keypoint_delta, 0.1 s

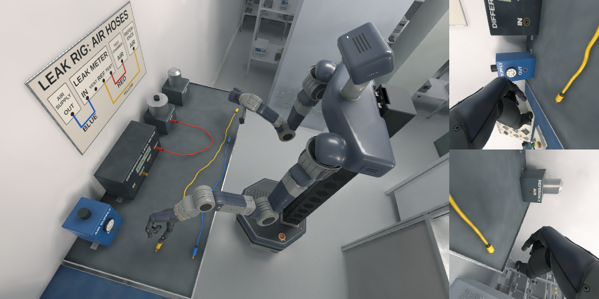R 148 836 948, 31 64 70, -92 0 40, 14, tips 15 26 124, 15 67 125, 7 43 74, -10 40 66, -22 39 59. L -174 834 198, -31 64 -70, 91 0 -40, 14, tips 15 -26 124, 15 -67 125, 7 -43 74, -10 -40 66, -21 -39 60. Base. Camera 943, 7 81 58, 100 -9 0

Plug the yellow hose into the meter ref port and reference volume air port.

R501527501503501497495501501t500500500i500500500m500500500r500500500l500500500 L501528502495500502504500498t500500499i500500501m499500500r500500500l500500499 B500500500
